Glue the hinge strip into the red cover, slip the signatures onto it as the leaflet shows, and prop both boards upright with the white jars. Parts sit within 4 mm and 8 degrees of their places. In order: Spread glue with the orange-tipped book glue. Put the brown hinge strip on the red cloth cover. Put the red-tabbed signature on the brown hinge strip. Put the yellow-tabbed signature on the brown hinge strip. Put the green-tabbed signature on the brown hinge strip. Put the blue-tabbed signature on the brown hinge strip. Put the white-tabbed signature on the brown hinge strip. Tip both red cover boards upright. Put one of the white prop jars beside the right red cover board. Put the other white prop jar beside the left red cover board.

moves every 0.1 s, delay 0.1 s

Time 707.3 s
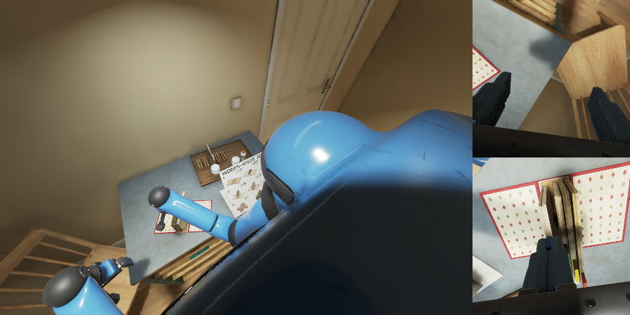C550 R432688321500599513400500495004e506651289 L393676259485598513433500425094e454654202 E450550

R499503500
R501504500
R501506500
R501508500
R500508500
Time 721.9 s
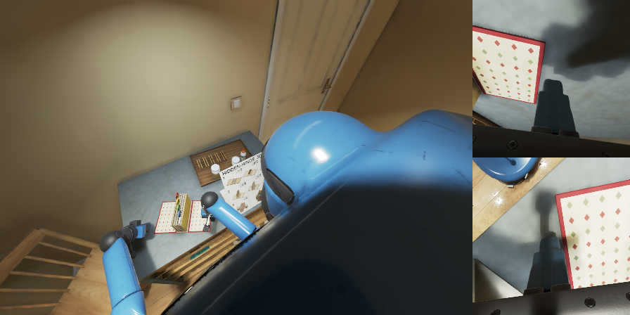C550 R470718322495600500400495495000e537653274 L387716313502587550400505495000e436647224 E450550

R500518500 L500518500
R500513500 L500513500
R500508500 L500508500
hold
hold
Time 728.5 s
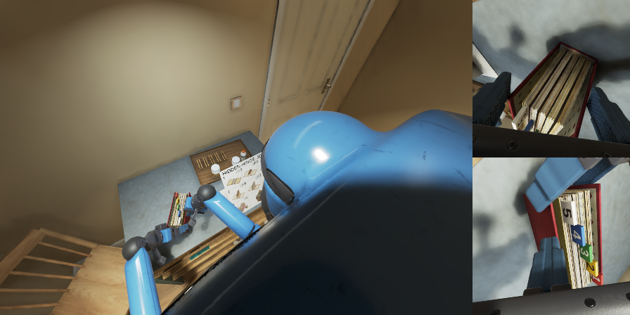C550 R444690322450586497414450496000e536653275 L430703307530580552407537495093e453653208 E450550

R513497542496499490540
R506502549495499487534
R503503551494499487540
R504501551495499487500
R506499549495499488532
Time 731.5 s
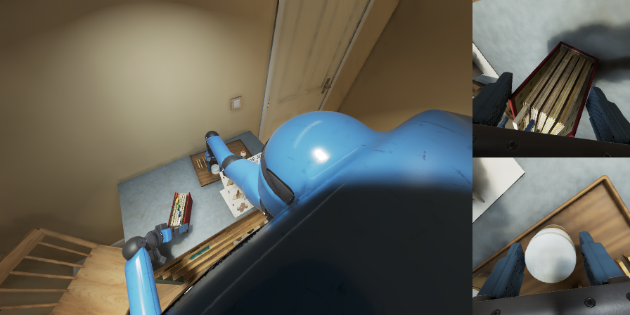C550 R467706396501596472400500498067e498624343 L430703308530580552407537495090e453653208 E450550

R500500500
R500499500500500500492
hold
R500500500500500500492
hold
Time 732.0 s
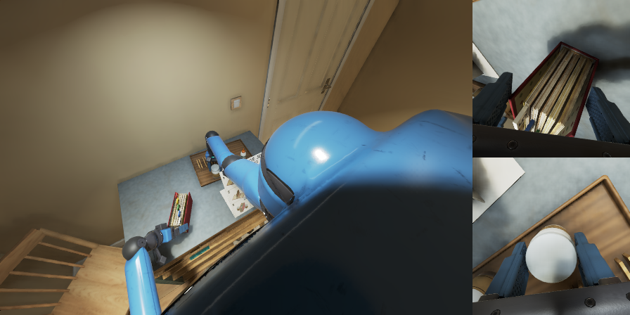C550 R467706396501596472400500498056e498624343 L430703308530580552407537495090e453653208 E450550

hold
hold
R500488500
R499475499500501500500
R497465492500504500500
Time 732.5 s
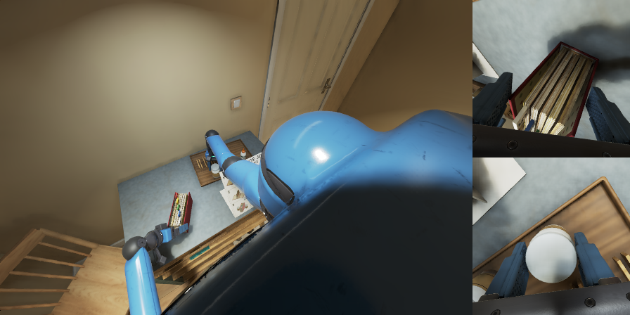C550 R467700396501596472400500498056e499626341 L430703307530580552407537495090e453653208 E450550

R494461484500508500500
R492470479501512500500
R491482478502516501500
R490491478502518502500
R490494479503518502500
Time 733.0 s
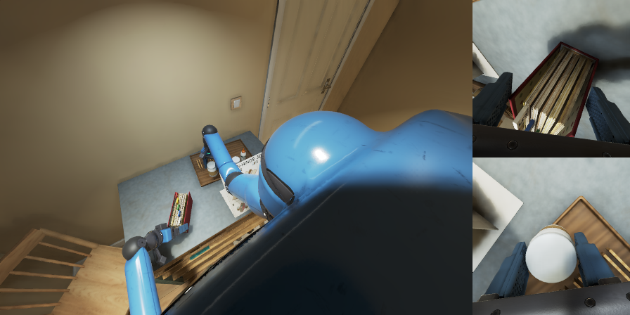C550 R463688387494597476402499520056e502635331 L430703308530580552407537495090e453653208 E450550

R490496478503518501500
R490497476501518501500
R491499475499518501500
R491501474498518500500
R491503473497518498500
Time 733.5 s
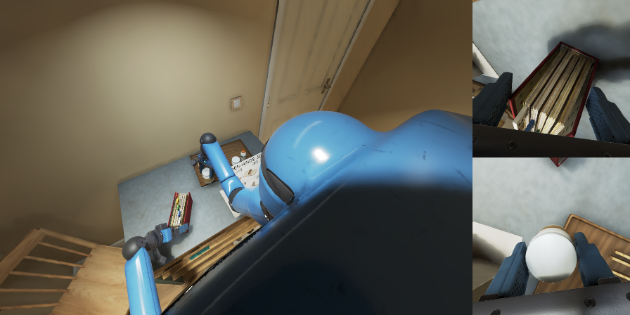C550 R458687374485597482415497552056e506644317 L430703308530580552407537495090e453653208 E450550

R492504472496518498500
R493505473497518499500
R494505474499519500500
R496505474500519500500
R497506474500518501500
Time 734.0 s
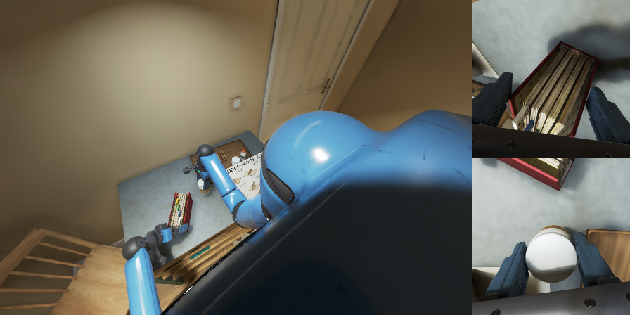C550 R454690357480597485442501581056e511650303 L430703308530580552407537495090e453653208 E450550

R497506474500518501500
R498505474500518501500
R499505475500518501500
R500506475500519501500
R499506475500519501500
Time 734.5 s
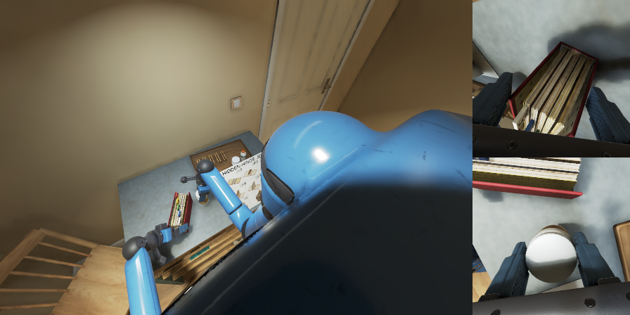C550 R453694343474596493474500597056e520653289 L430703308530580552407537495090e453653208 E450550

R498507475500517501500
R493515473500513501500
R488522474499508501500
R491515484
R497504495
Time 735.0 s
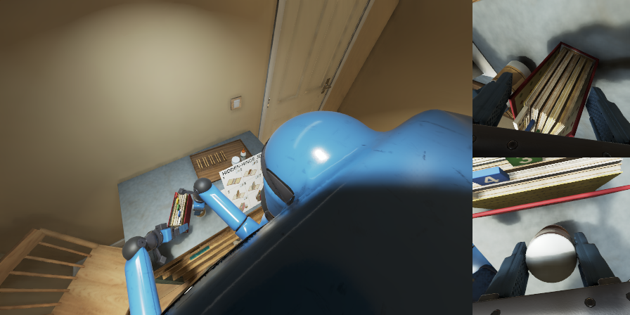C550 R449702331473596499495500600056e527654282 L430703308530580552407537495090e453653208 E450550

R500499500500500500500
hold
hold
hold
hold
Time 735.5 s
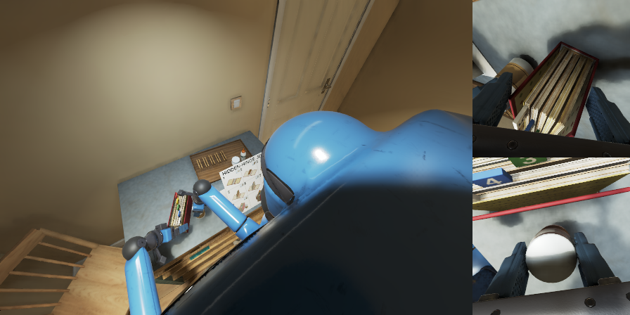C550 R449702330473596498495500600056e527654281 L430703308530580552407537495090e453653208 E450550

R490505499
R482511499
R483509499
R489504499
R495502499
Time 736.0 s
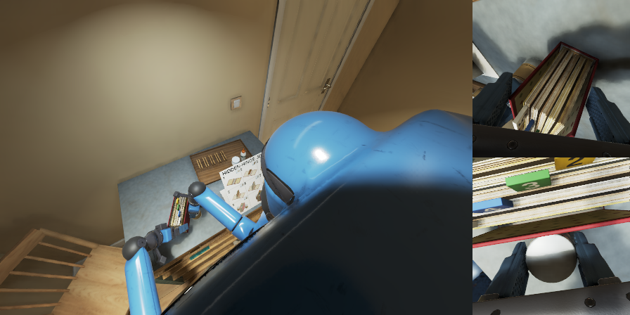C550 R442706330473596498495500600056e524654284 L430703308530580552407537495090e453653208 E450550

hold
R501499500
hold
hold
hold
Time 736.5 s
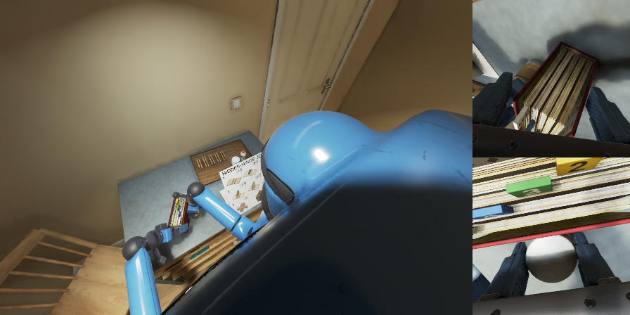C550 R442707330472596499495500600056e523654284 L430703308530580552407537495090e453653208 E450550

R500500500500500500517
hold
hold
hold
hold
hold
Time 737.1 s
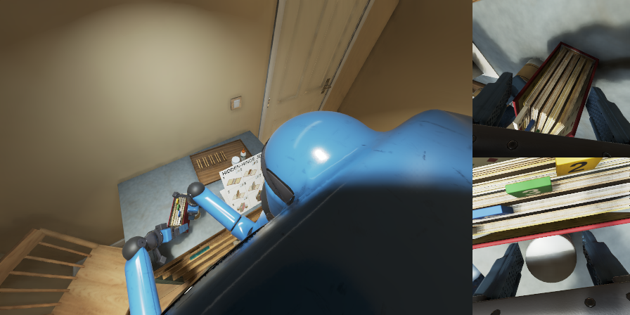C550 R442707330472596499495500600073e523654284 L430703308530580552407537495090e453653208 E450550

R501491500
R504474502
R508468507500496500500
R512474514500489499500
R513482520501485498500
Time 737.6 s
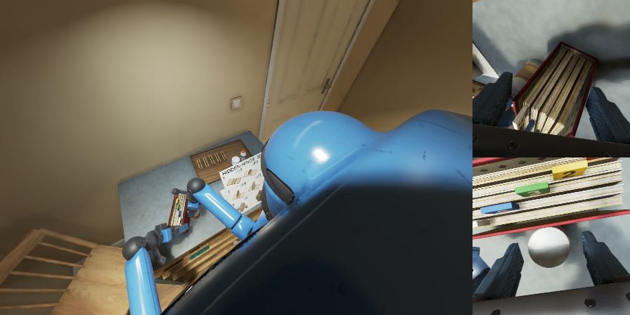C550 R444697332473596497490500599073e522654286 L430703308530580552407537495090e453653208 E450550

R512488522501483498500
R511492523500481498503
R510494525500481498500
R509495527501482498505 L499498500500500496503
R508496527501482498500 L497493501500500490500
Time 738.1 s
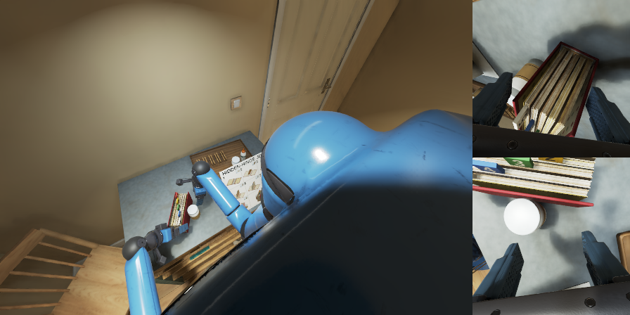C550 R450691344477597490460500592073e516653292 L430703308530580552407537495090e453653208 E450550

R508497528500481498500 L496490501501500485500
R509497529500482498500 L496490501501500484500
R510497529501482498500 L495491500500500484500
R513497529501482499500 L496491500500500484500
R516497528502482500504 L496491500501500485500
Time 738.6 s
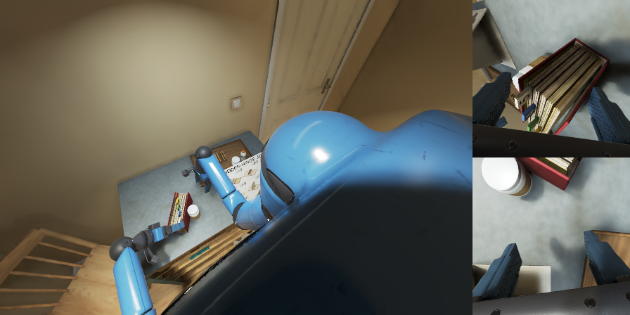C550 R456690361486598484428501569078e509648308 L428698308551568553422563496093e446651214 E450550

R519497527504482500500 L495491500501500485500
R521498526505482501505 L496493499501501488500
R523498526505482500500 L499497499500501494500
R524498525504482500500
R525498524503482499500
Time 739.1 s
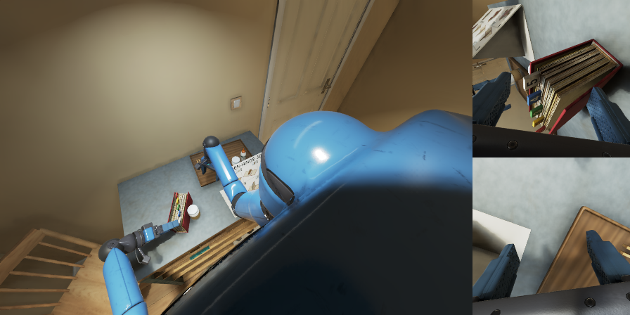C550 R465688375490598486410497544083e509646314 L426695308564555553436577497093e441650218 E450550

R524498524503482499500 L500500500
R524499524502482498500
R523499524500481498500
R523499524499481498500
R523499524498482498500
